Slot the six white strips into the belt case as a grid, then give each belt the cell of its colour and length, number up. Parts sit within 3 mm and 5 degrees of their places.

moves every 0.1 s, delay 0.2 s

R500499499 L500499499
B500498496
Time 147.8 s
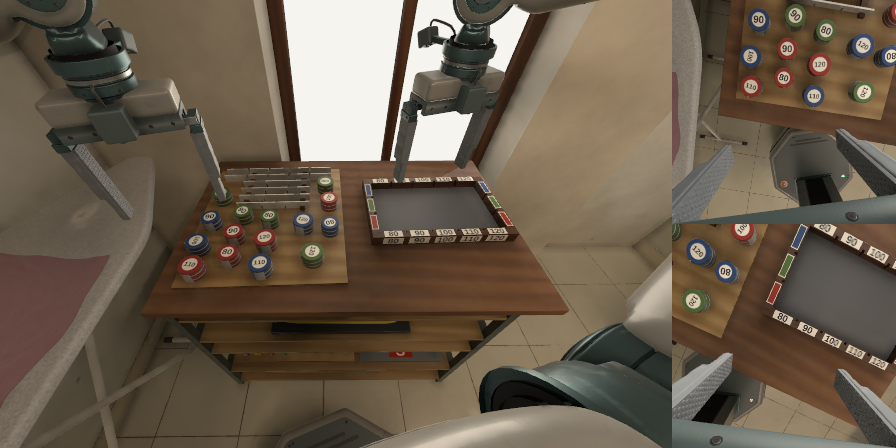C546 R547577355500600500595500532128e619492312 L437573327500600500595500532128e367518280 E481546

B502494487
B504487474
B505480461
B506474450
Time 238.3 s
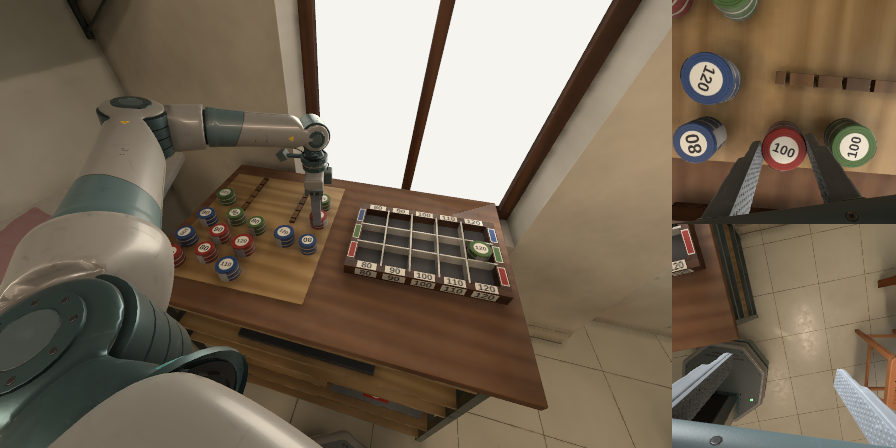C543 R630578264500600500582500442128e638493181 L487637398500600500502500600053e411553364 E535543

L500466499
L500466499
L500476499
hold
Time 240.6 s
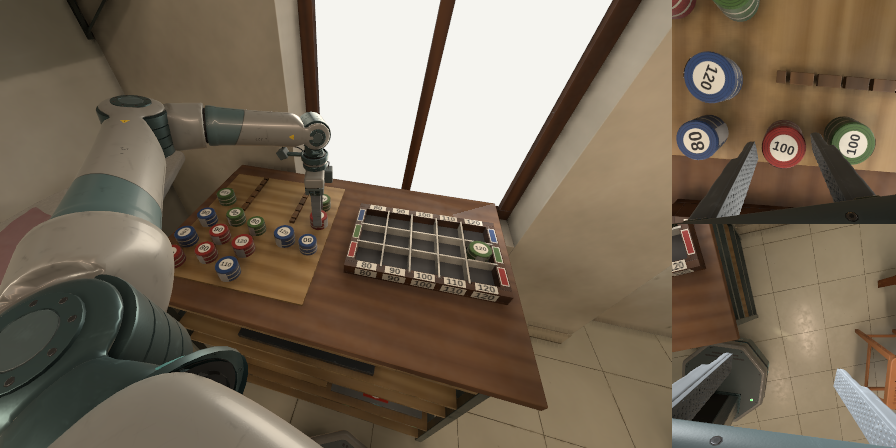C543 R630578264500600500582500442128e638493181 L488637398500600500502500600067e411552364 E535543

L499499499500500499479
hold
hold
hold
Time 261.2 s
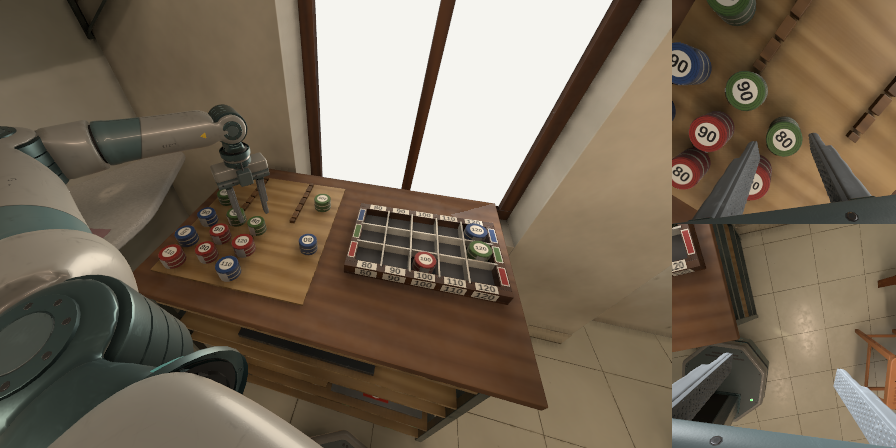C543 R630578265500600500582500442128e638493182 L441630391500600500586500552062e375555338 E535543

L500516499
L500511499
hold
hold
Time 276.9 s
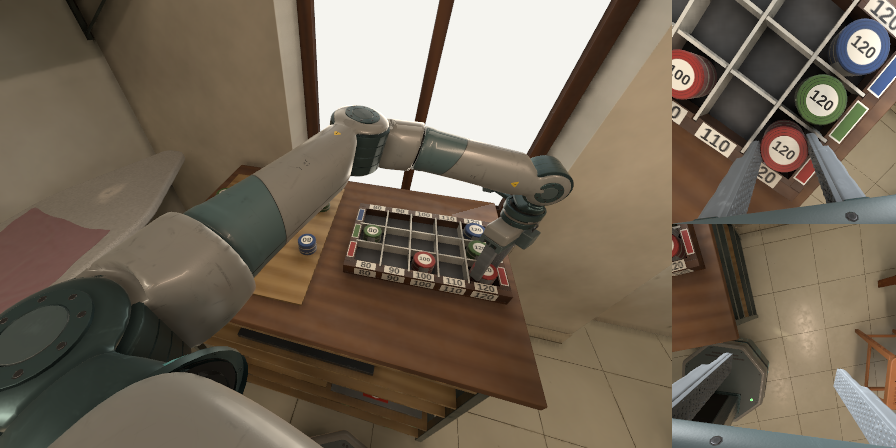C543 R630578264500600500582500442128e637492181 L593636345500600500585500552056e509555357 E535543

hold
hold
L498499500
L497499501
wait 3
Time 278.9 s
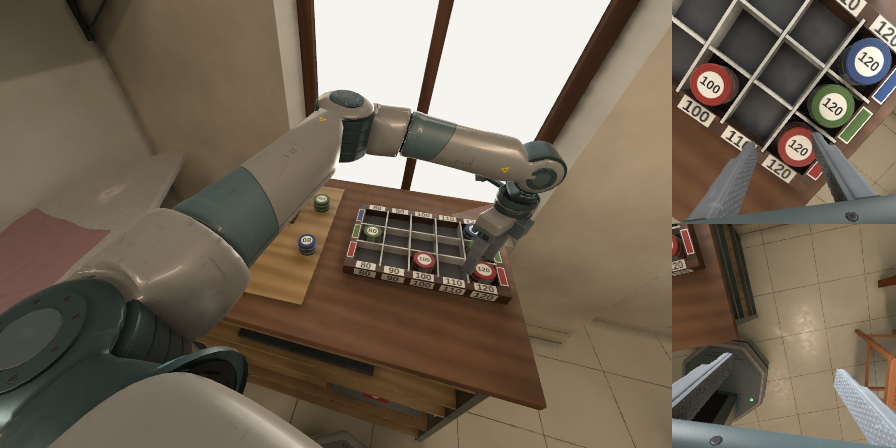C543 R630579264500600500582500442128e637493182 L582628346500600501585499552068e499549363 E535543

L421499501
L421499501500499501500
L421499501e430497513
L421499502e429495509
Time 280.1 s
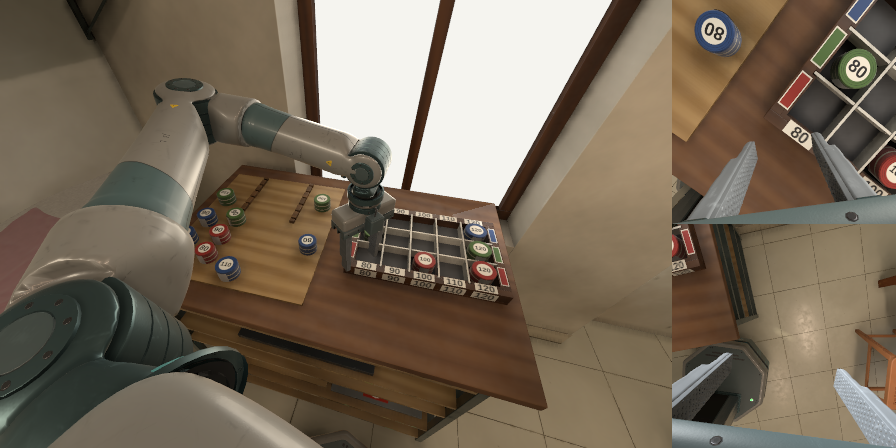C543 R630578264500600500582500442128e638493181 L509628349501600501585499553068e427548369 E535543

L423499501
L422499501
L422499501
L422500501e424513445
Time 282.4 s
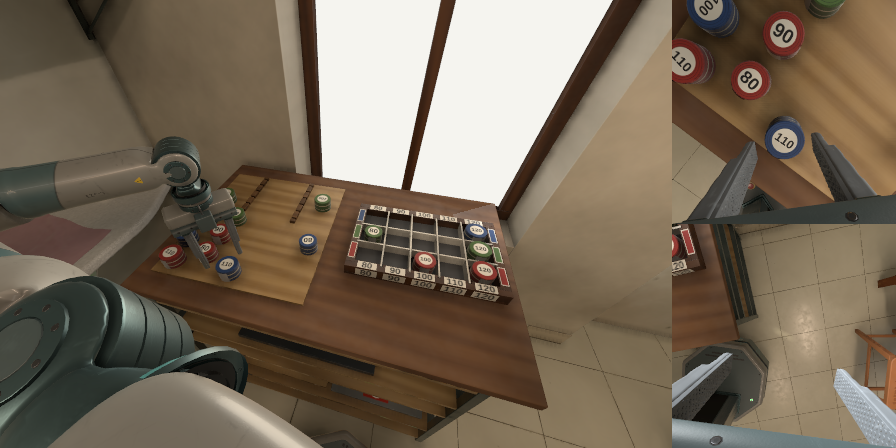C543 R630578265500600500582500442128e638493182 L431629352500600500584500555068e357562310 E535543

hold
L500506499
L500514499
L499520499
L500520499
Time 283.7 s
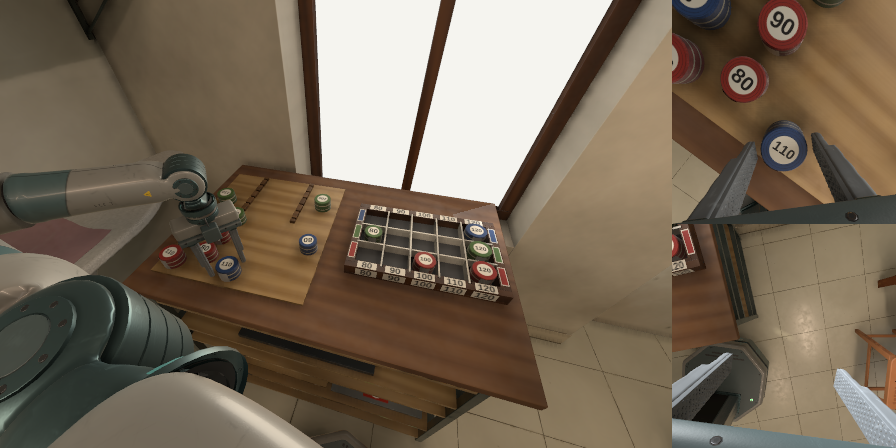C543 R630578265500600500582500442128e638493182 L431637352500600500584500555068e357561311 E535543

hold
hold
L500495499
L500487499500500500490
L500476499
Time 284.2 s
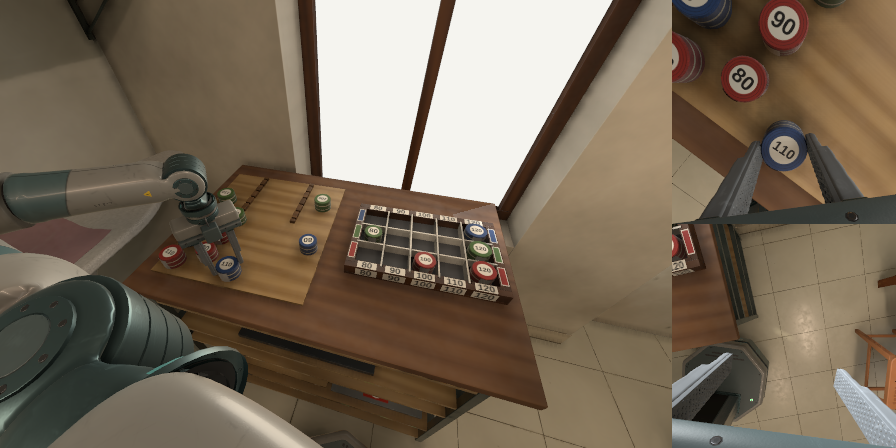C543 R630578265500600500582500442128e638493182 L431637352500600500583500556055e357561311 E535543

L500466499
L500466498
L500476499
hold
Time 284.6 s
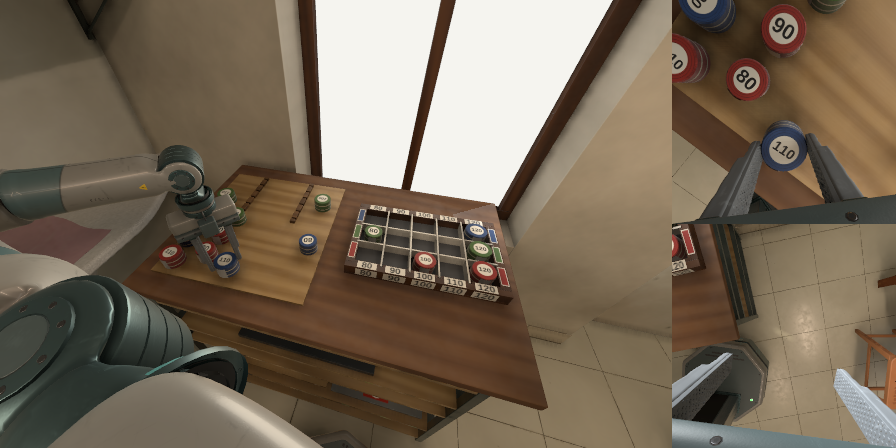C543 R630578265500600500582500442128e638493182 L431630352500600500583499556055e357561310 E535543

hold
hold
hold
L515491502
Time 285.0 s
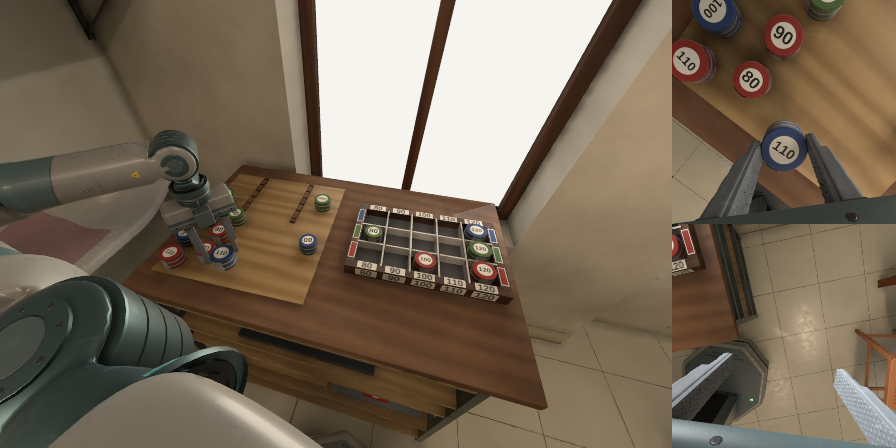C543 R630578265500600500582500442128e638493182 L431626352500600500583500556055e357561310 E535543

L531485505500501500500
L551482510
L563484513
L571489515500501500500
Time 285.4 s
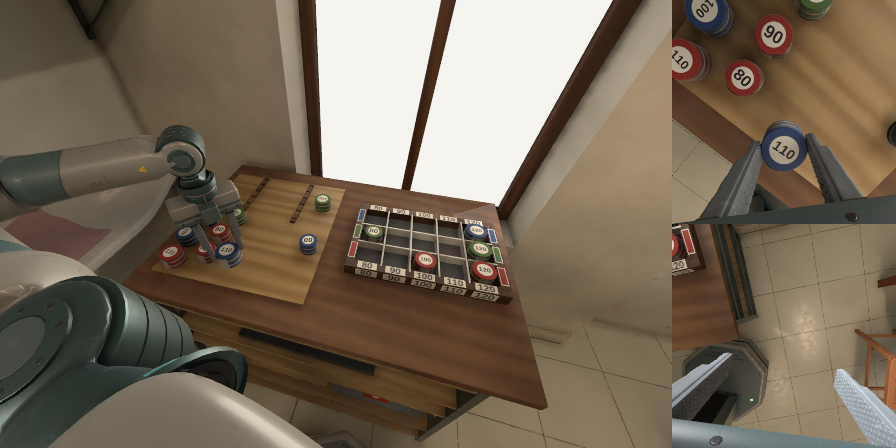C543 R630578265500600500582500442128e639493182 L439623354500600500583500555055e361559319 E535543

L574494514500501500500
L575497514e563481567
L575498514e565482561
L575498515501501499500e568481555
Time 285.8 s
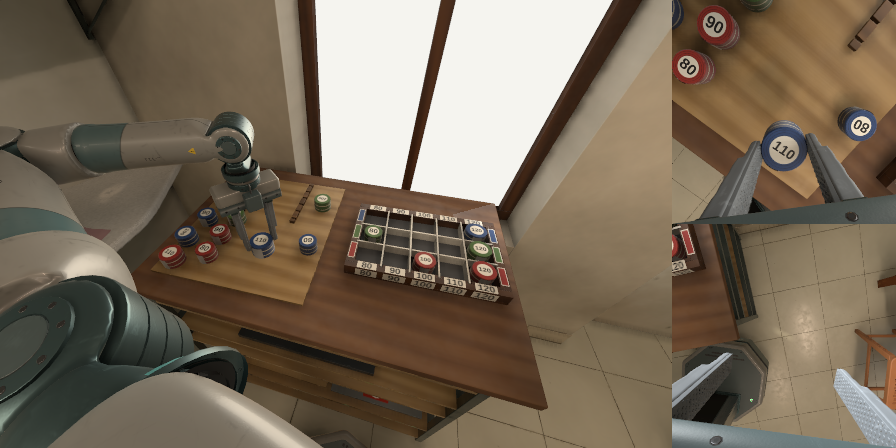C543 R630579265500600500582500442128e638493182 L461621358499600500584501554055e378553341 E535543

L574499515
L574499515
L574499515500501499500
L575499515
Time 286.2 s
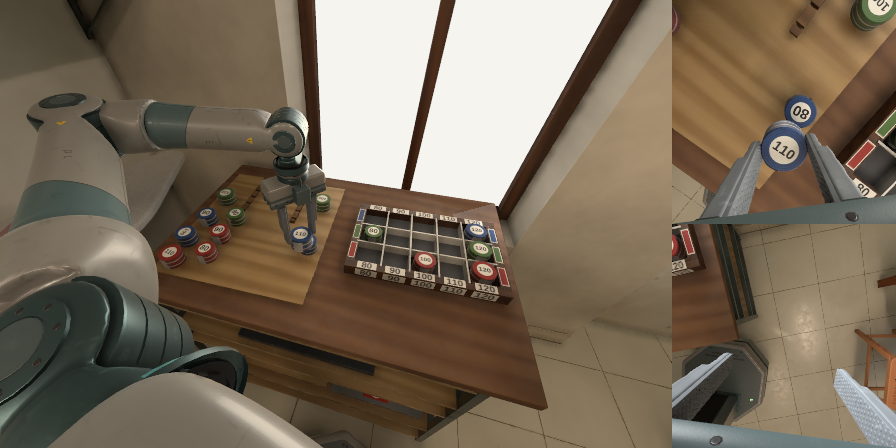C543 R630578265500600500582500442128e638493182 L485620363500600500584500554055e400548358 E535543

L575499515500501499500e577493529
L575498515e577493524
L574498515501501500500e575492519
L574498515
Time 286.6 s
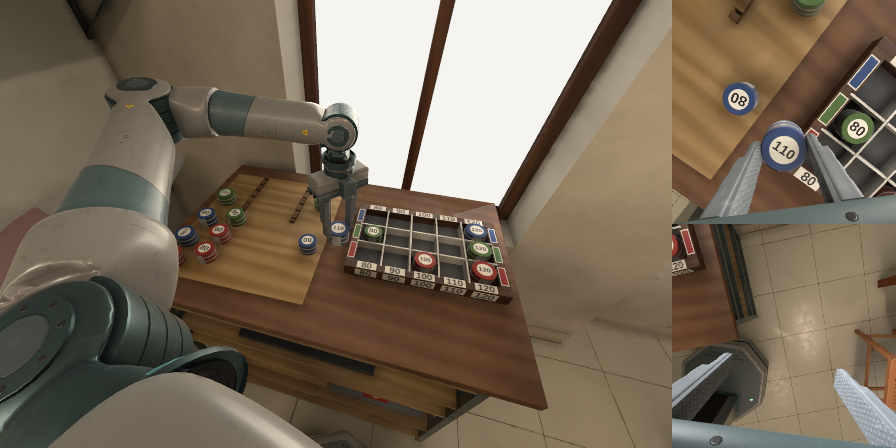C543 R630578265500600500582500442128e638493182 L508621368500600499585501553055e424545368 E535543

L574499516501502499500
L574499516
L574499516
L573499516501501499500
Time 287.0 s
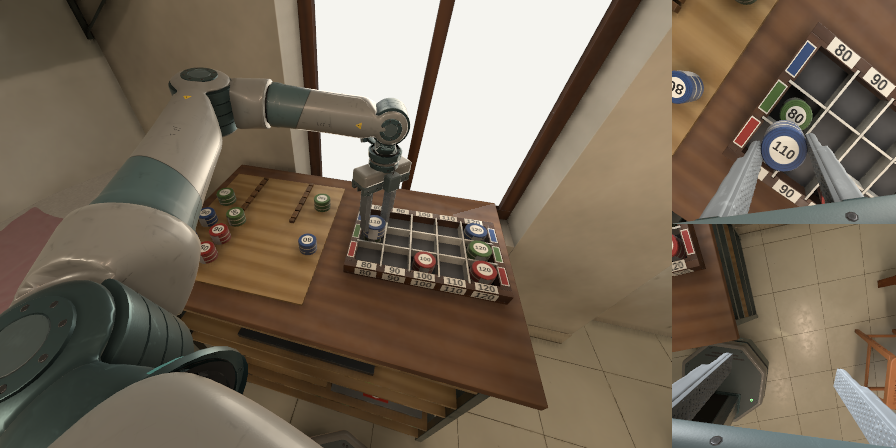C543 R630578264500600500582500442128e637492181 L532620373499600499586501552055e448544372 E535543

L574498516
L573498516
L573499516501501499500
L573499516
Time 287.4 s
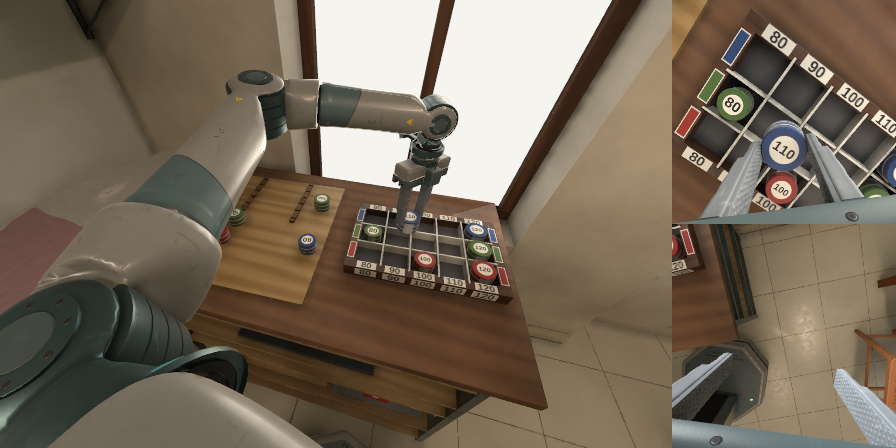C543 R630578264500600500582500442128e637492181 L556620378499600499586501551055e471545371 E535543

L571500515501501499500
L557503512
L540509509
L521518506
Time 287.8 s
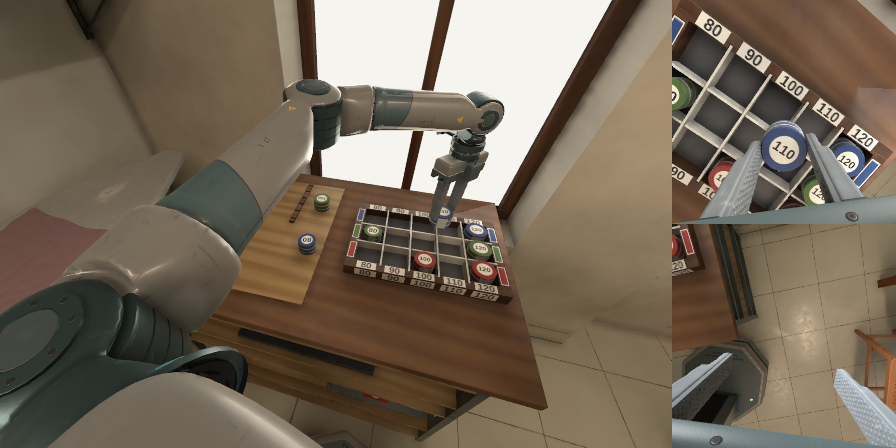C543 R630578264500600500582500442128e637492181 L578621383499600499587501550055e495548364 E535543

L508527504501501499500
L501534502
L499534500
L499528499
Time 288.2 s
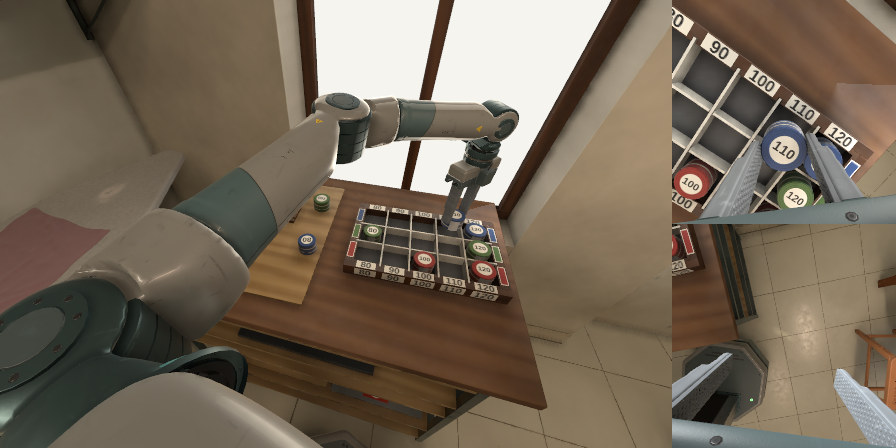C543 R630578264500600500582500442128e637492181 L584628385500600500587500550055e502552361 E535543

L499518499
L498509500
hold
hold
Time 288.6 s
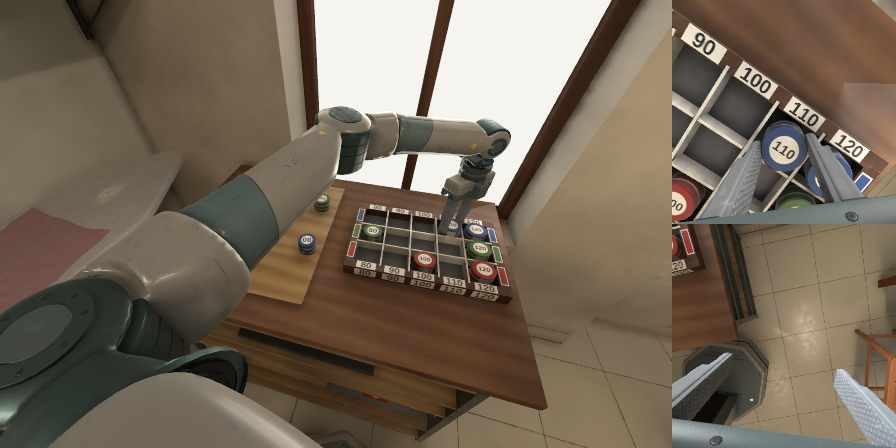C543 R630578264500600500582500442128e637493181 L584636384500600500587500549055e502557361 E535543

hold
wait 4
L497498500
hold
hold
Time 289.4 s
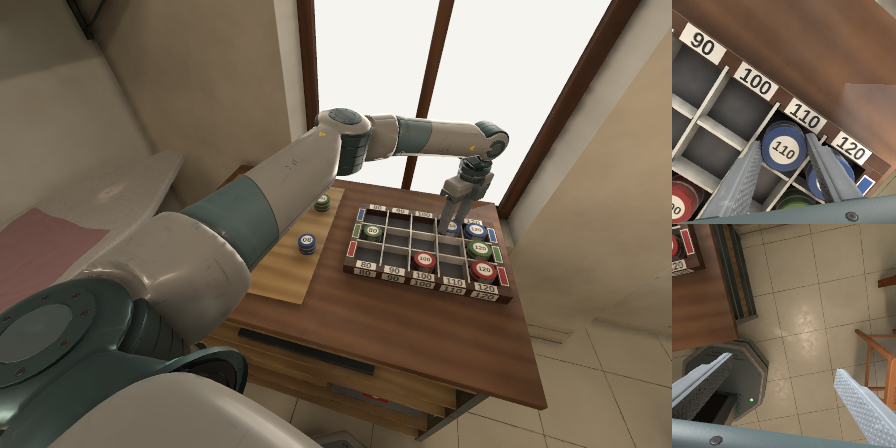C543 R630578264500600500582500442128e637493181 L584636385500600500587500549055e502557361 E535543

hold
hold
L499499499500500500510
L499499499500500500509
hold
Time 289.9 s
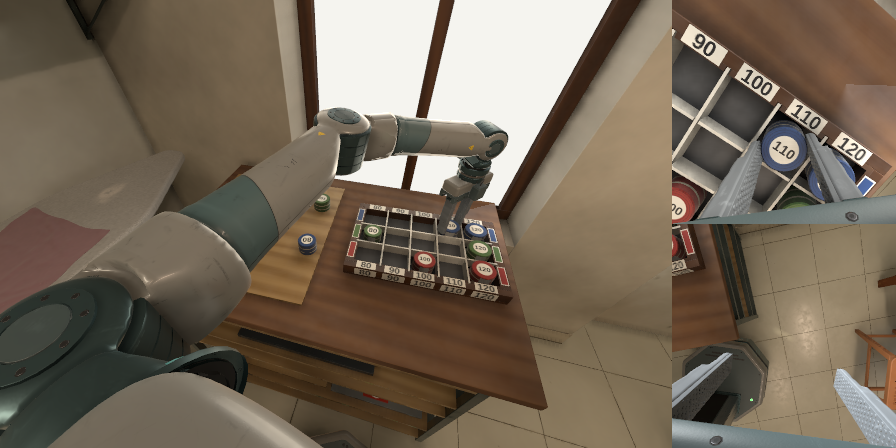C543 R630578264500600500582500442128e637493181 L584636385500600500587500549056e502557361 E535543

hold
L498497500
L498487500
L496476500e500485500
L484473501
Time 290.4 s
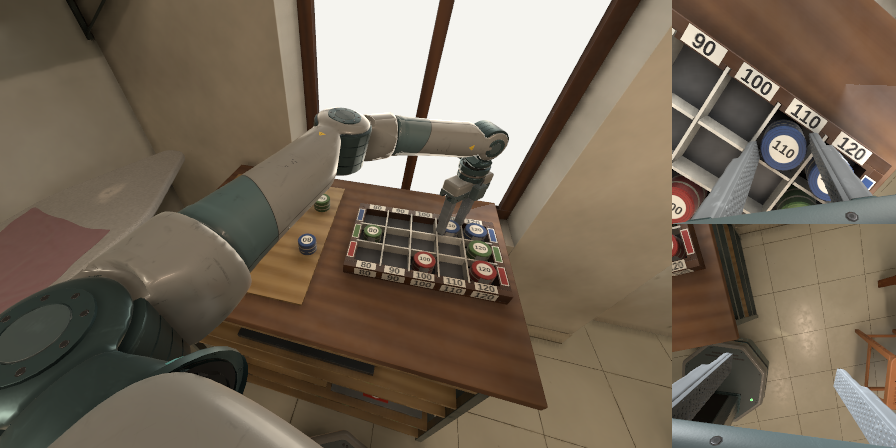C543 R630578264500600500582500442128e637493181 L584636385500600500587500549064e502556361 E535543

L469477502
L451486504
L438493505
L430497506
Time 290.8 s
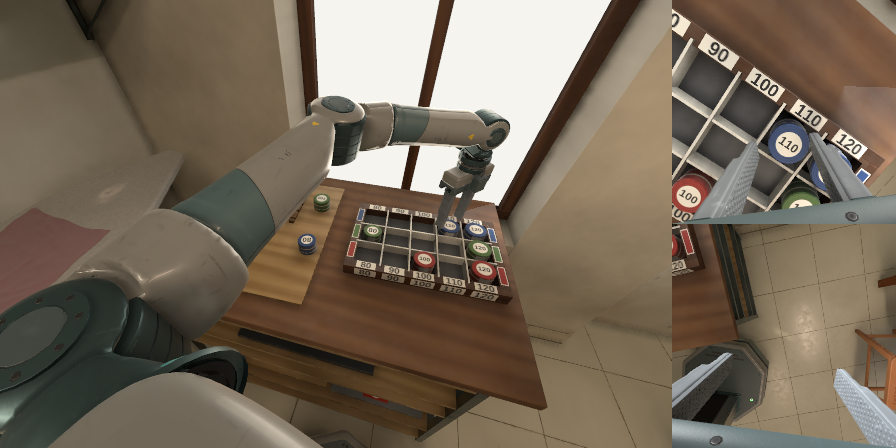C543 R630578264500600500582500442128e637493181 L578629385500600501587500549064e493551365 E535543

L427499506
L427499506
L427499506
L427499506
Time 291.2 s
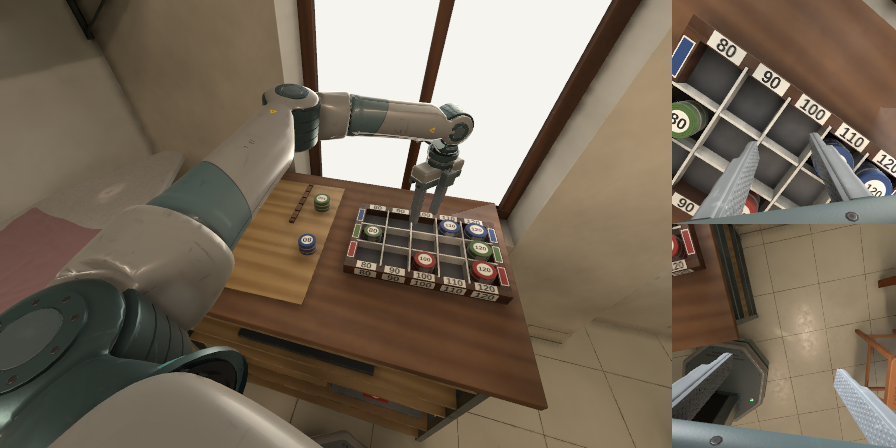C543 R630578264500600500582500442128e637493181 L558628387501600501587499549064e471549371 E535543

L427499506e434499502
L427499506e434497498
L427499506
L428500506
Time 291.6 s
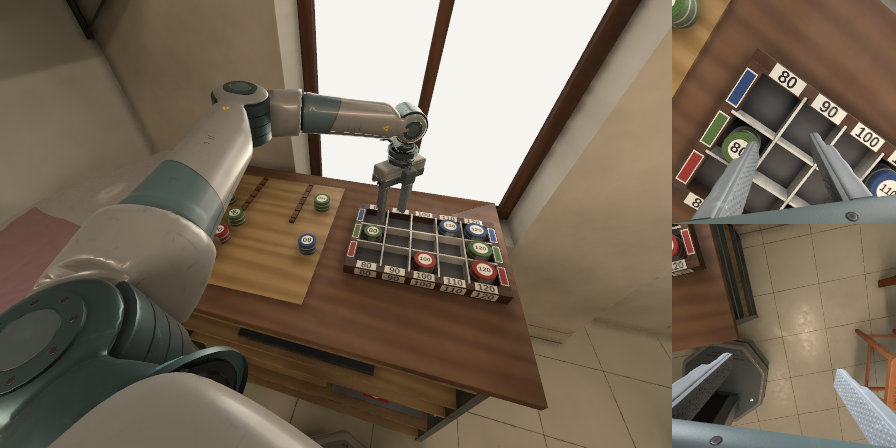C543 R630578264500600500582500442128e638493181 L535628390501600501587499549064e449549372 E535543

L428499506
L428499506
L427499506
L428499506e440501480
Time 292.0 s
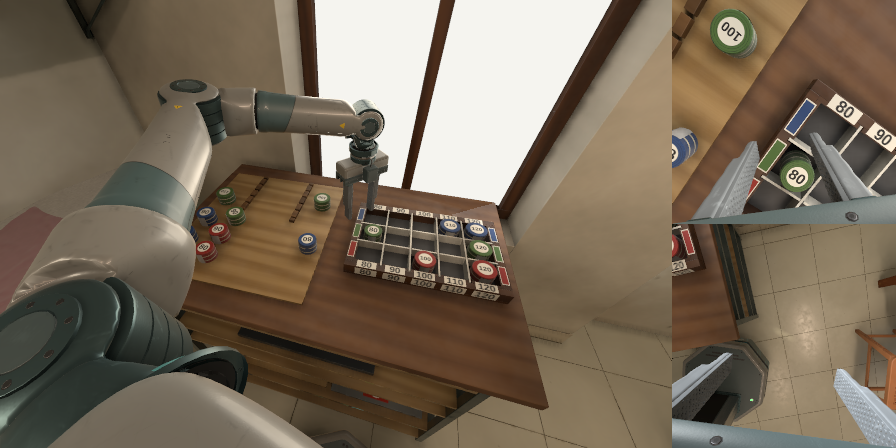C543 R630577264500600500582500442128e637492181 L512627392501600500587499549064e427548369 E535543

L428499506
L428499505
L428500505
L428500506
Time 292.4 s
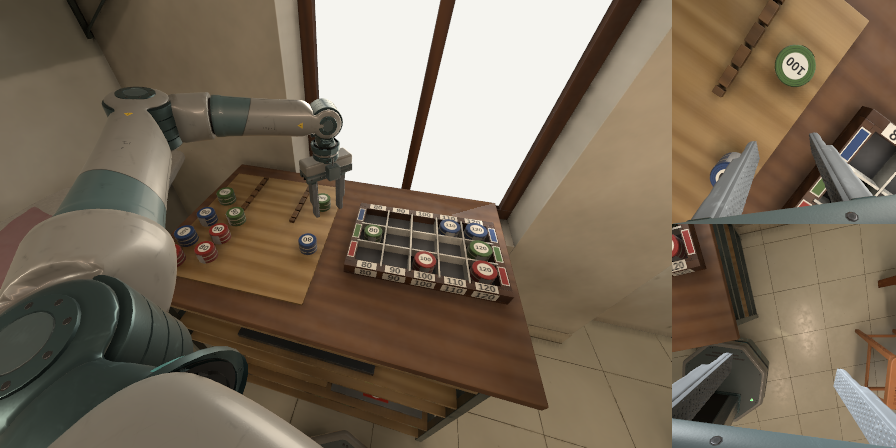C543 R630578264500600500582500442128e638493181 L490627395501600500587499549064e408550362 E535543

L428499506
L428499506
L428499506
L428499506
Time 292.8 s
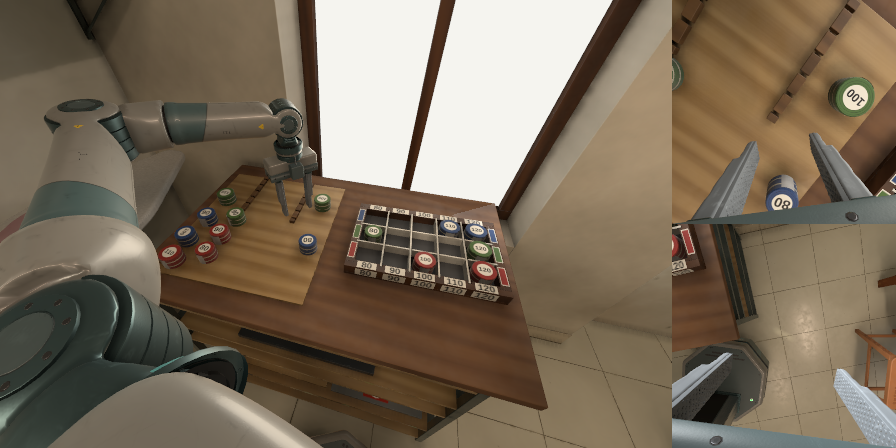C543 R630578265500600500582500442128e638493182 L467628397501600500587499549064e391552352 E535543

L428499506
L428499506
L430499505
L438500505
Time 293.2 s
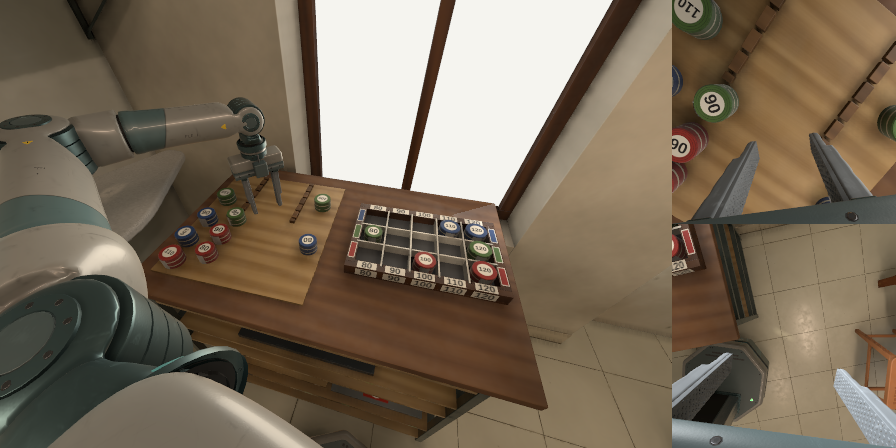C543 R630578265500600500582500442128e638493182 L444628399501600500587499549064e379554342 E535543

L450501503
L468502502
hold
hold
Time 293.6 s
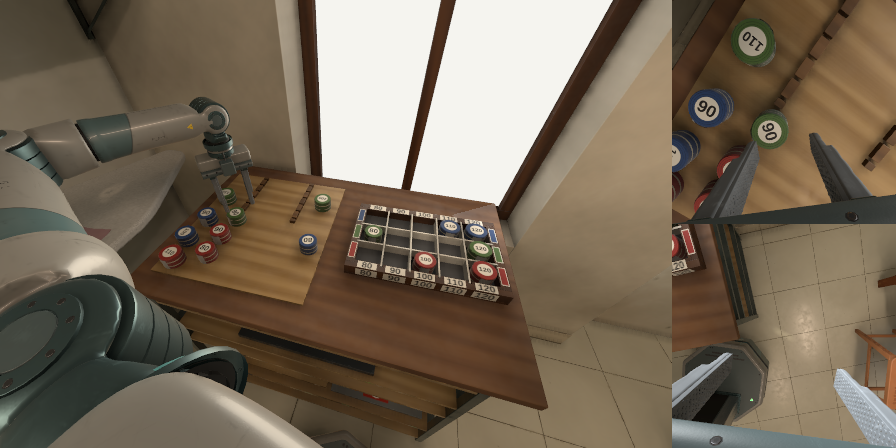C543 R630578265500600500582500442128e638493182 L425628401501600500587499549064e372556334 E535543

L499499499
hold
hold
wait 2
L502498498
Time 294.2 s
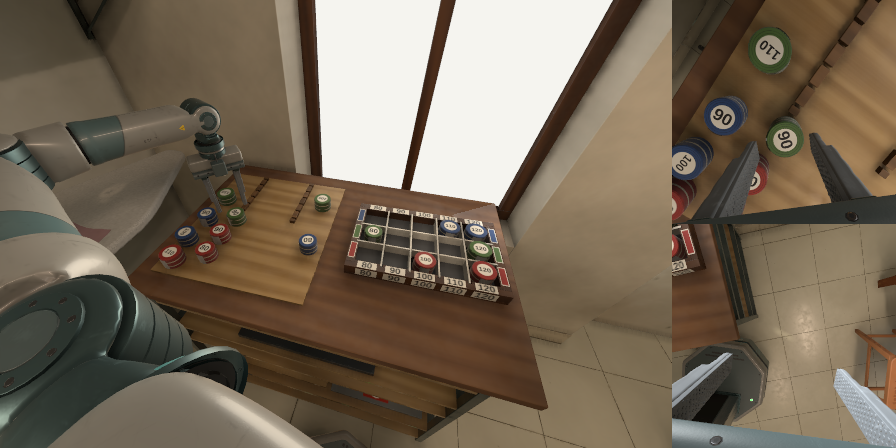C543 R630578265500600500582500442128e638493182 L423629401500600500587500549064e371556334 E535543

hold
hold
hold
hold
L500506500
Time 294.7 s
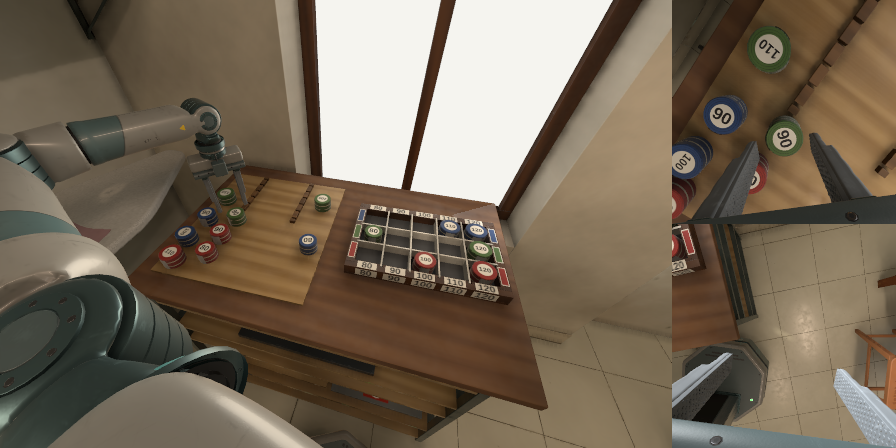C543 R630578265500600500582500442128e638493182 L423629401500600500587500549064e371556334 E535543

L500514500
L500520500
L500521500
L500516499
L500510499
